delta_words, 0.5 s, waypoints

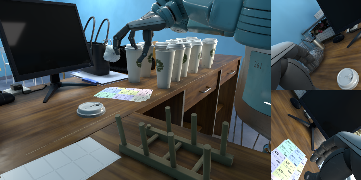R 24 84 843, -3 100 1, -97 -3 25, 25, tips 16 28 123, 21 66 125, 4 70 125. L -17 88 641, -34 94 -5, 93 34 13, 59, tips 16 -10 124, 21 -83 125, 4 -84 125. Camera 1242, 0 30 95, 100 0 0

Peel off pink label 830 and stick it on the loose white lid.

R left 4 down 49 near 12 cw 4 open 10t499494502i500505501m500502501 L left 9 down 48 away 60 cw 14 close 16t500492500i500510500m500510500
